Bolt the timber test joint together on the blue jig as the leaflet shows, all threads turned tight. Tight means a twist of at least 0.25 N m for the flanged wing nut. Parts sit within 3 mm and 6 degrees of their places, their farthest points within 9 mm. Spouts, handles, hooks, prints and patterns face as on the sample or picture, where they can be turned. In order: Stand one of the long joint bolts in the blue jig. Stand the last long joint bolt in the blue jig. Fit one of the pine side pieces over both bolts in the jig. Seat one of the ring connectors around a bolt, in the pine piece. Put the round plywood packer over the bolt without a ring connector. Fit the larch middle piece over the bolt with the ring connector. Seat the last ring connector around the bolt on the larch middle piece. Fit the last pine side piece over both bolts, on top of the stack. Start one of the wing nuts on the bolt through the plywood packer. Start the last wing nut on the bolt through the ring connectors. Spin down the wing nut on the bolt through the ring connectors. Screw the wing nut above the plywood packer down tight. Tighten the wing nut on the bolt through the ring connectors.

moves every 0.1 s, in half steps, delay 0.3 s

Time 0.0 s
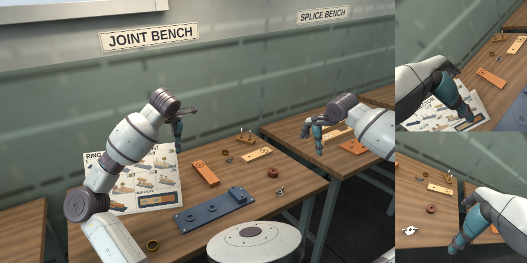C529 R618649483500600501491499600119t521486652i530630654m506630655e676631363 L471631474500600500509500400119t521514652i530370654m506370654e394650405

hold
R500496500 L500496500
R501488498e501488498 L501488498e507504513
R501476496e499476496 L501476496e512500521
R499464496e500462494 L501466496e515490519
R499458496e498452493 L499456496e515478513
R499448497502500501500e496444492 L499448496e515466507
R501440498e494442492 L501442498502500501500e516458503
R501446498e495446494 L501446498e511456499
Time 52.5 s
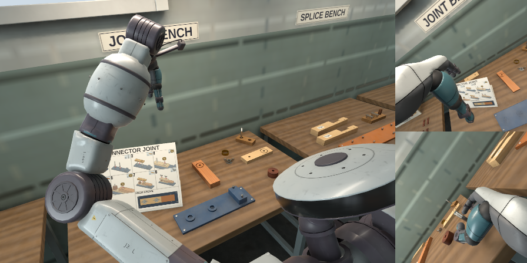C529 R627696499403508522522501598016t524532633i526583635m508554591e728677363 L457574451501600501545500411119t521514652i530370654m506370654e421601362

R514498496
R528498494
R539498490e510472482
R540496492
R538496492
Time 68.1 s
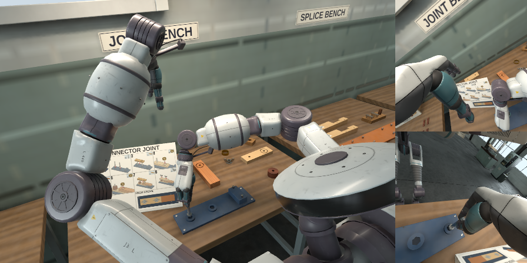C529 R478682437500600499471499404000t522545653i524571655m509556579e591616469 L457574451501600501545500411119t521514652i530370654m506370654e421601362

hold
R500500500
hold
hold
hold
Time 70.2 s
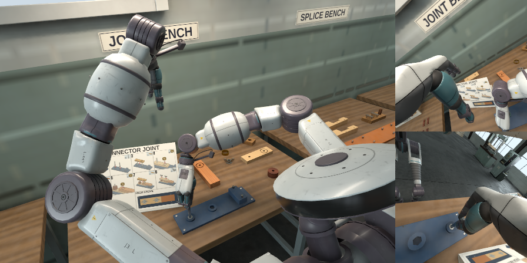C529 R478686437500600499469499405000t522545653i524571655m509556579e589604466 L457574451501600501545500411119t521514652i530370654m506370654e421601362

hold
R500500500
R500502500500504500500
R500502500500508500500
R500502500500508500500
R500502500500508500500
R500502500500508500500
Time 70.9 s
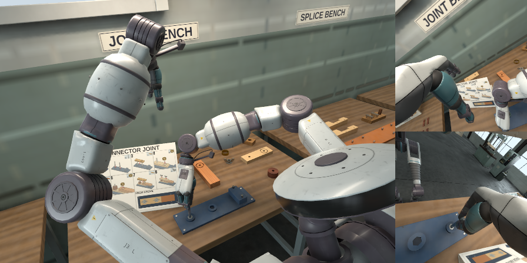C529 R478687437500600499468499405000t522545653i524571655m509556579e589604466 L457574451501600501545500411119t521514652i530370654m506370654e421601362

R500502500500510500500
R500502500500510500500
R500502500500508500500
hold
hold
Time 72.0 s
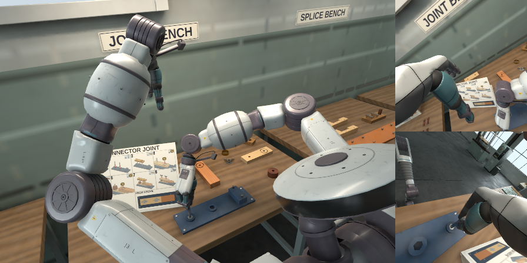C529 R478687437500600499460499408000t521545653i524571655m509556579e592602466 L457574451501600501545500411119t521514652i530370654m506370654e421601362

R498504499500480500500
R500504500500480500500
R500502500501480498500
R499502502501484498500
R498502499
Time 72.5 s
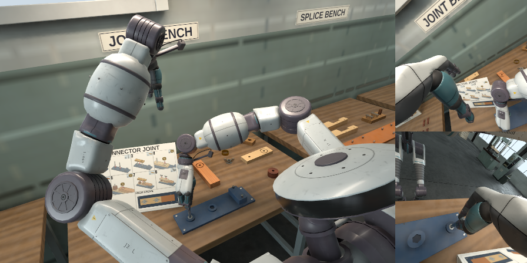C529 R478687437500600499476499403000t523545653i524571655m509556579e588605466 L457574451501600501545500411119t521514652i530370654m506370654e421601362

hold
hold
hold
R500490500
R499484502
R499484502
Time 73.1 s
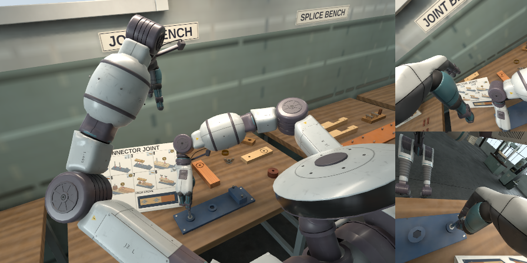C529 R478687437500600500484500401000t523545653i524571655m509556579e585606465 L457574451501600501545500411119t521514652i530370654m506370654e421601362

hold
hold
R500500500
hold
R499500502494506501500
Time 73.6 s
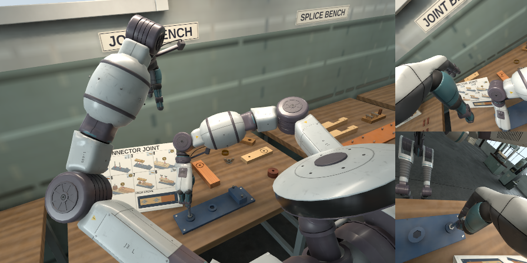C529 R478684437500600500484500401000t523545653i524571655m509556579e585605465 L457574451501600501545500411119t521514652i530370654m506370654e421601362

R497502503492510501500
R499506504493508499500
R500510503497504500500
R500512500
R500512497
R500510497
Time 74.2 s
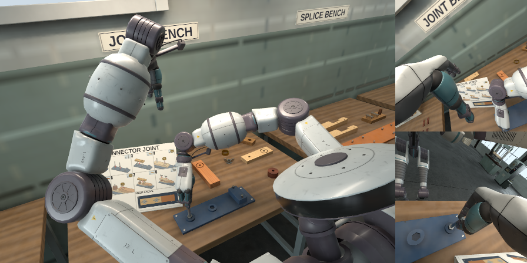C529 R478685438500600496480496402000t523545653i524571655m509556579e586607466 L457574451501600501545500411119t521514652i530370654m506370654e421601362

R500500500t500513496
hold
hold
R500500500
hold
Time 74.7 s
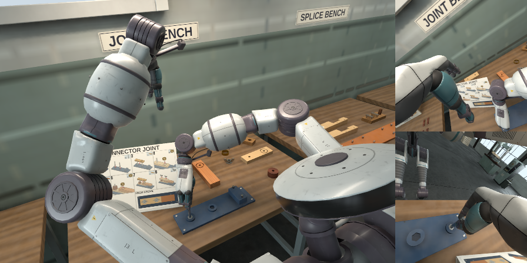C529 R478686438500600496479496402000t523545653i524571655m509556579e586608466 L457573451501600501545500411119t521514652i530370654m506370654e421601362

hold
R500498500t501511497i502490497
Rt501504499i501496499
Rt500499500i500501500
R500498500
R500496500t500499500
R500496500i500501500
Rt500498500i500502500
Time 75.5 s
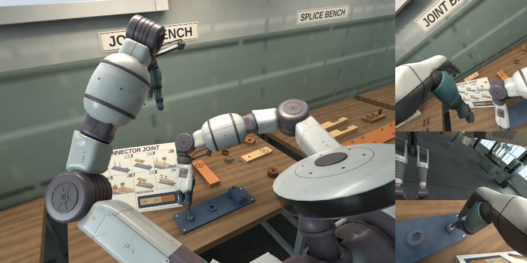C529 R478686438500600496479496402000t522544653i524573655m509556579e587608466 L457574451501600501545500411119t521514652i530370654m506370654e421601362

Rt500493500i499506500m500500502
Rt500490500i499509500m500499506
Ri499508500m500497507
Rm500499508
Rm500501505
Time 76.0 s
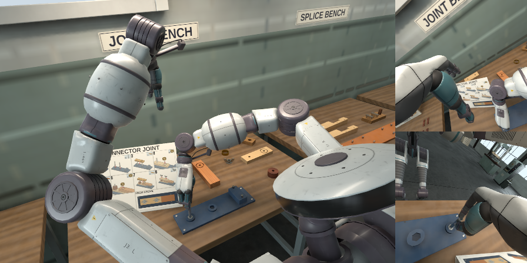C529 R478686438500600496479496402006t522540653i524577655m509556580e587608466 L457574451501600501545500411119t521514652i530370654m506370654e421601362

Rm500501505
hold
Rm500500503
Rm500500502
hold
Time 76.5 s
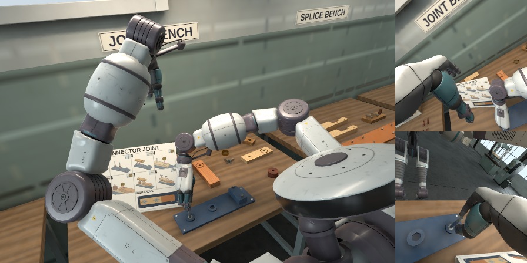C529 R478686438500600496479496402015t522533653i523583655m509554590e587608466 L457574451501600501545500411119t521514652i530370654m506370654e421601362

hold
Rt500499500
hold
hold
hold
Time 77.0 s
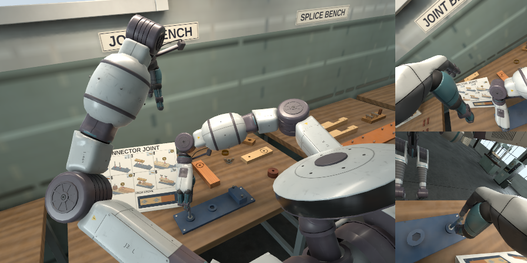C529 R478686438500600496479496402015t522533653i523583655m509554592e587608466 L457574451501600501545500411119t521514652i530370654m506370654e421601362

hold
hold
hold
R500482500t500498500i500502500
R500464500
R500442503499502502500
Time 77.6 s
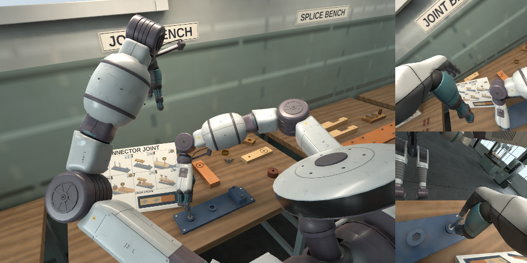C529 R478686438500600496479496402016t522532653i523583655m509554592e587608466 L457574451501600501545500411119t521514652i530370654m506370654e421601362

R504438511495506503500
R514454540483516512500i499500500
R525484567468528520500
R535504587463536527500
R537506594464540528500
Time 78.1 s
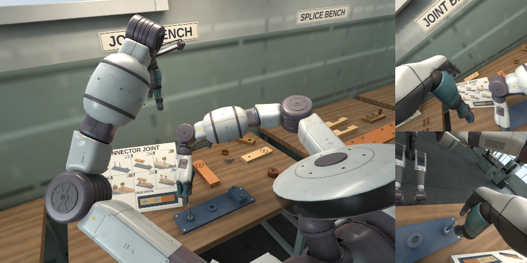C529 R478674439498600493476493403018t521531653i523585655m509554592e589604466 L457574451501600501545500411119t521514652i530370654m506370654e421601362

R538504593467542528500e614576518
R539502591470544527500e613574510
R538498593473546527500e612568501
R540498597474548525500
R540498600478550524500
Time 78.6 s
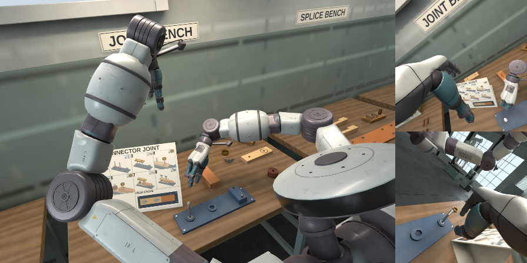C529 R485673460470590470453458422018t522531653i522585655m509554592e615622473 L457574452501600500545500411119t521514652i530370654m506370654e421601362

R540496600480550522500
R537492597482550522500
R535490596485550519500
R534488595486550517500
R534486595486550514500
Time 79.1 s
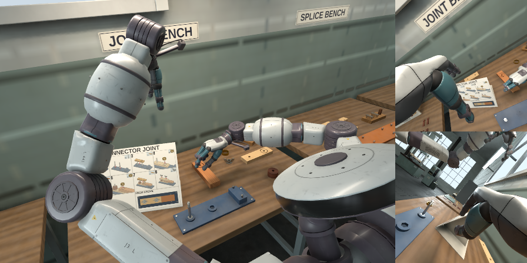C529 R494671485439575472438434457018t522531653i522585655m509554592e641637471 L457574451501600501545500411119t521514652i530370654m506370654e421601362

R534486595487550513500
R533484596488550511500
R532486593488552508500
R531486592489552507500
R531488592489552504500
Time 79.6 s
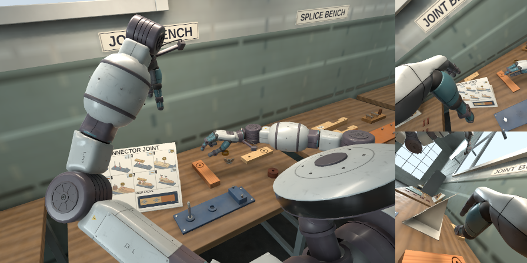C529 R502667510423564494437423494018t522531653i522585655m509554592e657646466 L457574451501600501545500411119t521514652i530370654m506370654e421601362

R531490592487552503500
R531494592486552499500
R531498592485554496500
R531502592485554490500
R532508591482554488500
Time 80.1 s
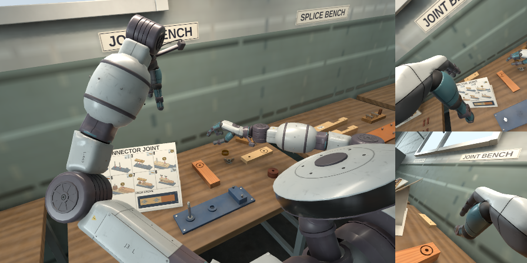C529 R510664535424562521445422530018t522531653i522585655m509554592e665649463 L457574451501600501545500411119t521514652i530370654m506370654e421601362

R533512589480552484500
R534522585478552480500
R534526582476550475500
R538530577472546472500
R542528573468544469500
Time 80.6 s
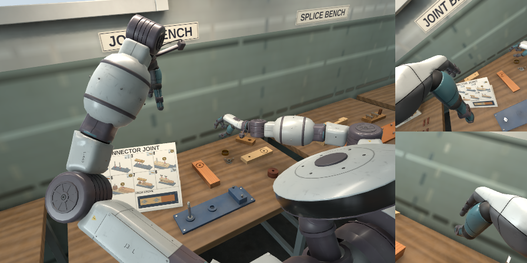C529 R520666560445573540461434564018t522531653i522585655m509554592e661637465 L457574451501600501545500411119t521514652i530370654m506370654e421601362

R546526571468540466500
R551520570465536467500
R558512571461534468500
R567498567462532474500
R571484565464528481500e407490510
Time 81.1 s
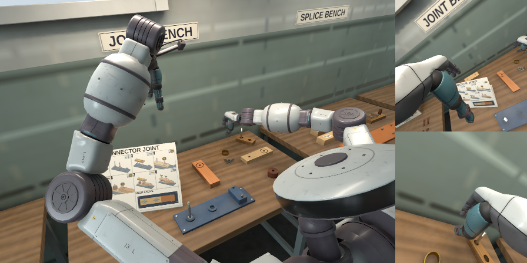C529 R533675579479592533478463590018t522531653i522585655m509554592e645621469 L457574451501600501545500411119t521514652i530370654m506370654e421601362

R576468562470522489500
R573462557477518494500
R558486540487512497500
R534516522494508498500
R514532511
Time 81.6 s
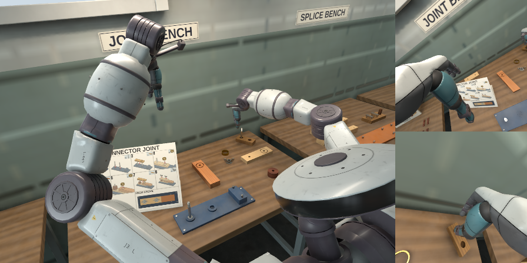C529 R553673595499600505497495600018t522531653i522585655m509554592e623618472 L457574451501600500545500411119t521514652i530370654m506370654e421601362

R502532504
R499520502
R498506499502500501500
hold
hold
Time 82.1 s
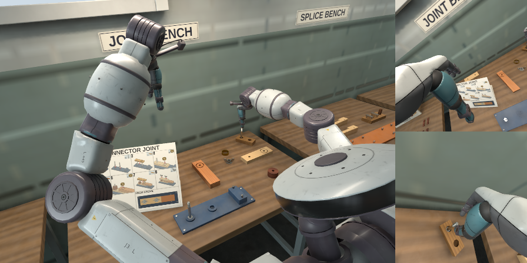C529 R559677599500600500502500600018t522531653i522585655m509554592e617623473 L457574451501600500545500411119t521514652i530370654m506370654e421601362

R503510497t500501500i501497500
R504524495498500499500i500498500
R504536495t500506499i501494499m500500499e507508501
R500540497t500502500i500499500m499500500e503508500
R500536497t500503499i501496499
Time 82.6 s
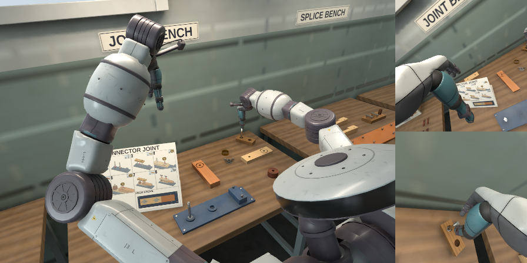C529 R559679598500600500502500600017t522531653i523584655m509554592e618623473 L457574451501600501545500411119t521514652i530370654m506370654e421601362

R500526500t500499500i500501500m500500501
R500518500
hold
hold
Rt500500501
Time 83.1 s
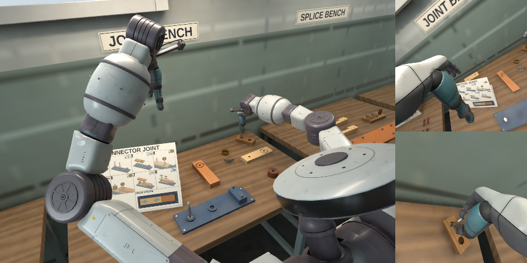C529 R560687598500600500502500600012t522534652i524581654m508554593e619626473 L457574451501600501545500411119t521514652i530370654m506370654e421601362

hold
Rt500504500i500497500
Rt500505500
Rt500505500i500497500
Rt500504500i500497500
Rt499504500i500497500
Rt499504500i500496500
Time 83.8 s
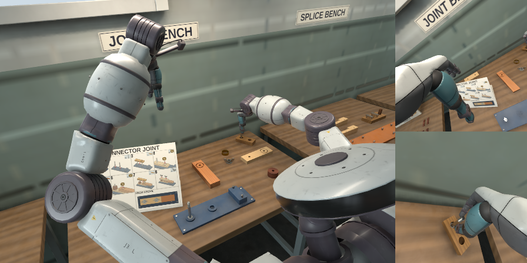C529 R559687598500600500502500600010t522536653i523580655m509554593e619626473 L457574451501600501545500411119t521514652i530370654m506370654e421601362

Rt500504500i501496500
Rt500505500i500496500
Rt500505500i500496500
Rt500499500i500498500
Rt501504499i501496499m500500499
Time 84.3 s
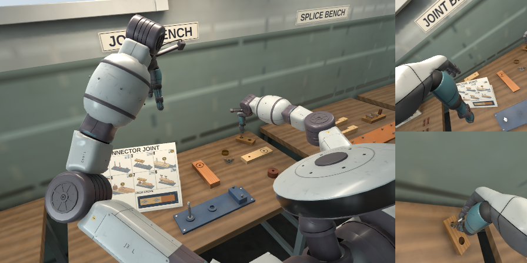C529 R559687598500600500502500600001t521542653i524575655m509554593e619626473 L457574451501600501545500411119t521514652i530370654m506370654e421601362

Rt501509497i501492497m500500496
Rt502514496i502489496
Rt501512496m500500496
Rt502513496i502489496m500500496
Rm500500496
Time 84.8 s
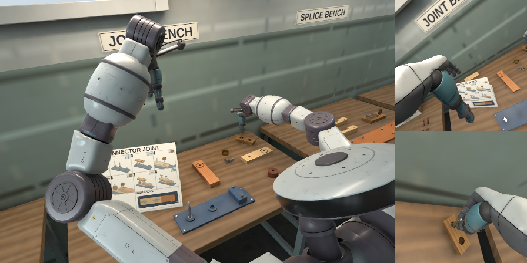C529 R559687598500600500502500600000t521545653i524572655m509554592e619626473 L457574451501600501545500411119t521514652i530370654m506370654e421601362

Rt502512496m500500496
Rm500500496
R500496500
R500476500m500500496
R498454496500498500500
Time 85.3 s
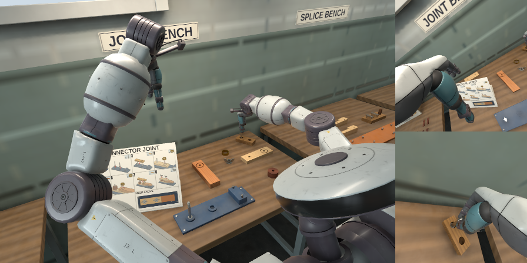C529 R559687598500600500502500600000t521546653i524572654m509554585e619626473 L457574451501600501545500411119t521514652i530370654m506370654e421601362

R490436471500490500500
R479436444500482500500m500501498
R472452418500478500500e578452483
R464476401500478500500
R461494393500480500500
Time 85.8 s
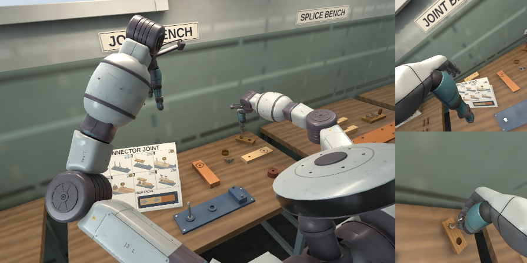C529 R558680596500600500499500600000t521546653i524572654m509555580e622623473 L457574451501600500545500411119t521514652i530370654m506370654e421601362

R459498395497478500500
R459500395497478500500e555484483
R459500392497478500500e545486485
R458498391497478500500e541486484
R461500393497478500500e532494490
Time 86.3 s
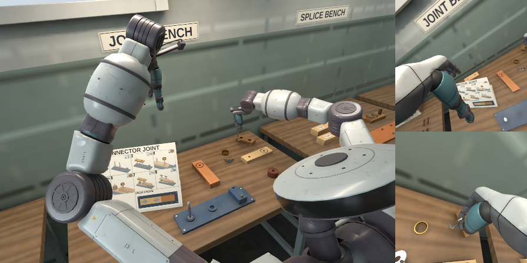C529 R550673572501600501481499598000t521546653i524572654m509556579e641614468 L457574451501600501545500411119t521514652i530370654m506370654e421601362

R459500395497478500500e530492488
R459502395497478500500e523492491
R458500393497478500500e520492491
R459500392497478500500e516494493
R459500392497478500500e512496494
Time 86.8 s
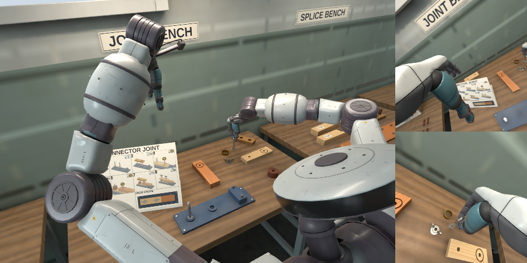C529 R539673545501600501463499593000t521546653i524572654m509556579e651611465 L457574451501600501545500411119t521514652i530370654m506370654e421601362

R458500393497478500500e505494497
R458500393497478500500e500490497
R458500393499478502500e496492499
R458500393499478502500e492494501
R458498393497478500500e486488501
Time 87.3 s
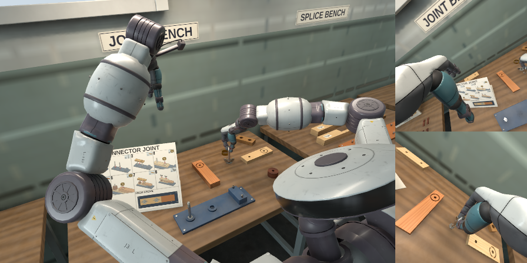C529 R529673518501600501446499584000t521546653i524572654m509556579e654609463 L457574451501600500545500411119t521514652i530370654m506370654e421601362

R459498392497478500500e480486502
R459498392497478500500e479488504
R459500395498478499500e475488505
R459500395500478500500e467490506
R459502395499480502500e464490507
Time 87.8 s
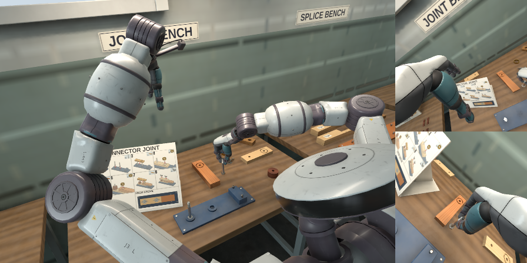C529 R518673490500600501431499572000t521546653i524572654m509556579e652606463 L457574451501600500545500411119t521514652i530370654m506370654e421601362

R459506395497480500500e460492508
R461516402497478500500e454496509
R465532413497476500500e456504510
R479542444499482502500
R492544475
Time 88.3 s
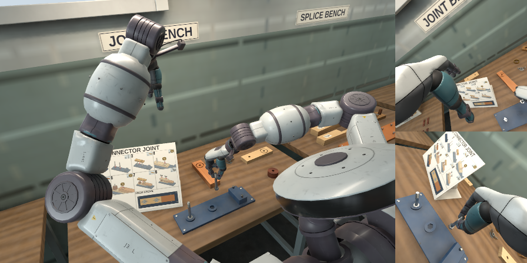C529 R508674463500600501418499558000t521546653i524572654m509556579e643603465 L457574451501600500545500411119t521514652i530370654m506370654e421601362

R499528494
R500510500500498500500
R500498500500498500500
hold
R500500500500502500500
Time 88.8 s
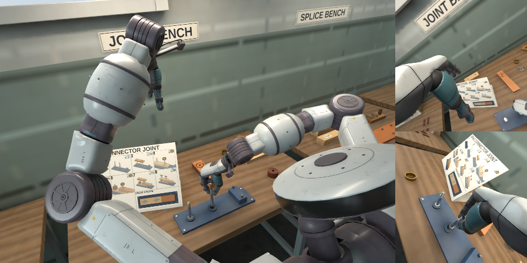C529 R503683450500600500412500548000t521546653i524572654m509556579e636606467 L457574451501600500545500411119t521514652i530370654m506370654e421601362

R500504500502506501500
R500508500500512503500
R500508497502516504500t503511497
R500508497502514504500
R500508497502508501500
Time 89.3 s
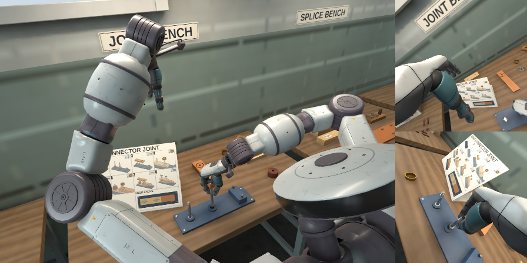C529 R503683450500600501413499548000t521546653i524572654m509556579e636607467 L457574451501600501545500411119t521514652i530370654m506370654e421601362

R500508500
R500508500
R500510500e497500500
R500510500e497500500
R500510500e499504502
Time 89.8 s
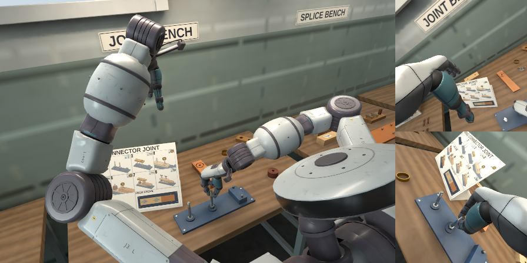C529 R503685450498600502417497556000t522546653i524572654m509556579e635608468 L457574451501600501545500411119t521514652i530370654m506370654e421601362

R500510500e499504502
R500508500
R500500500
hold
hold
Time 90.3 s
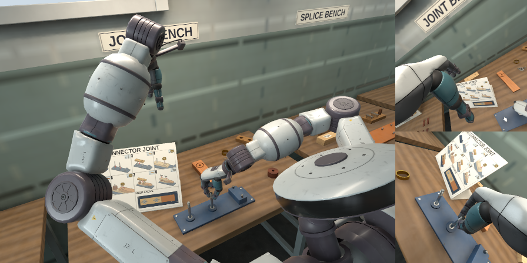C529 R503687450498600502417497556000t522546653i524572654m509556579e634609468 L457573451501600501545500411119t521514652i530370654m506370654e421601362

hold
hold
hold
R500498500t502508498i501493498
Rt500502500i500498500
R500496500t500499500i500501500
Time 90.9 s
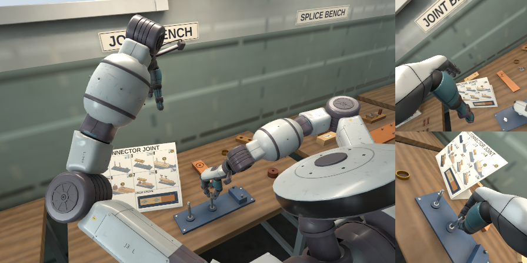C529 R503687450498600502417497556000t522546653i524572654m509556579e634609468 L457574451501600501545500411119t521514652i530370654m506370654e421601362

hold
R500496500t500499499i500500499
Ri500501500
Rt500496500i499504500
Rt501490500i499509500m500499505
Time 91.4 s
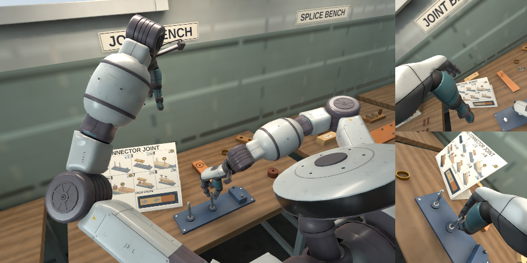C529 R503687450498600502417497556000t521544653i524574654m509556579e634609468 L457574451501600501545500411119t521514652i530370654m506370654e421601362

Rt500489500i498509500
Rt500493500i499506500m500499510
R500498500i500502500
R500486500m500501505
R500470500m500500503
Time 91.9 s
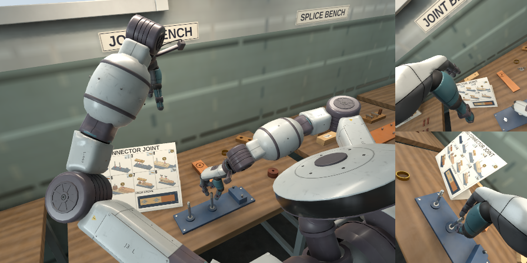C529 R503686450498600502417497556014t521534653i523583654m509554583e634608468 L457574451501600501545500411119t521514652i530370654m506370654e421601362

R500452500m500500503
R500444500
R500450500m499500502e508474491
R500464500e505474491
R500480500m500500501e504486495
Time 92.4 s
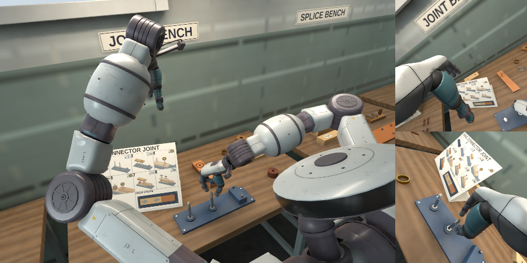C529 R503679450498600502417497556015t521533653i523584654m509554591e635606467 L457574451501600500545500411119t521514652i530370654m506370654e421601362

hold
hold
hold
hold
Rt500495501i500506502m499500505
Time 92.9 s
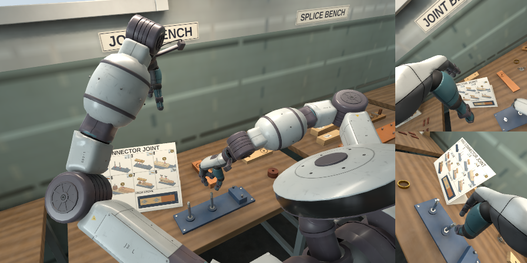C529 R503673450498600502417497556015t521533653i523584654m509554593e637602466 L457574451501600501545500411119t521514652i530370654m506370654e421601362

Rt500481503i502521503m499503523
Rt500466502i505533502m498527550
Rt500463498i507531499m500566554
Rt501473496i507525496m501564535
Rt500485496i506514496m503544510
Ri504508498m502522500
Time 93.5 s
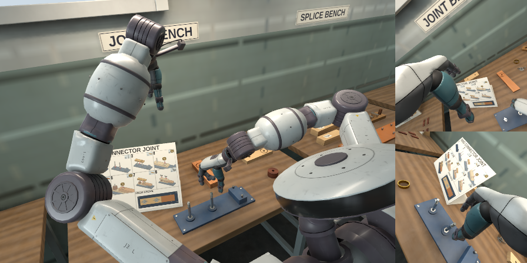C529 R503673450498600502417497556060t521507656i526611658m507566632e637602466 L457574451501600501545500411119t521514652i530370654m506370654e421601362

hold
hold
hold
hold
R513504519500504500500t500507501i500499500m500498500
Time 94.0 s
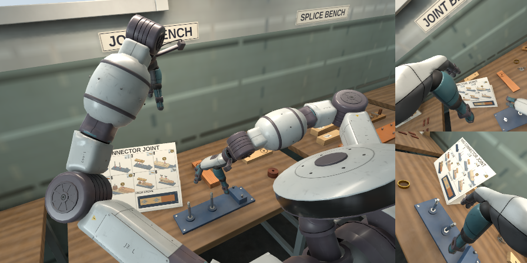C529 R503673450498600502417497556119t521487652i534630653m509630654e637602466 L457574451501600501545500411119t521514652i530370654m506370654e421601362

R528506541500506500500t500511502i500495501m500495500
R547510566500508500500t500513501i500492501m500491500e560518492
R558510584500510500500t500512500i500491500m500490500e569522489
R566512593500512500500t500510500i500490500m500489500e574524485
R567514596500512500500t500504500i500490500m500489500e572526484
R565514594500512500500t500503500i500495500m500495500e564522482
